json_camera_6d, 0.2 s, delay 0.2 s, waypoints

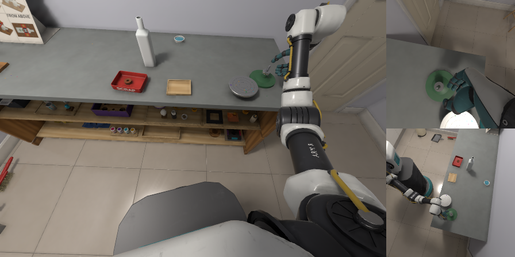R 384 -295 630, -47 -6 88, 77 45 45, 29, tips 15 25 124, 21 68 125, 4 69 125, -12 69 122, -28 71 109. Base. Camera 512, 3 -50 -87
{"arm": {"position": [0.384, -0.295, 0.630], "rotation": [0.422, -0.891, 0.169, 0.772, 0.451, 0.448], "gripper": 0.029, "thumb": [0.015, 0.025, 0.124], "index": [0.021, 0.068, 0.125], "middle": [0.004, 0.069, 0.125], "ring": [-0.012, 0.069, 0.122], "little": [-0.028, 0.071, 0.109]}, "base": [0.000, 0.000, 0.000]}

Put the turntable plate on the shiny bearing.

{"arm": {"position": [0.381, -0.253, 0.627], "rotation": [0.486, -0.827, 0.284, 0.556, 0.543, 0.630], "gripper": 0.028, "thumb": [0.015, 0.025, 0.124], "index": [0.021, 0.069, 0.125], "middle": [0.004, 0.068, 0.125], "ring": [-0.012, 0.070, 0.122], "little": [-0.028, 0.071, 0.109]}, "base": [0.000, 0.000, 0.000]}
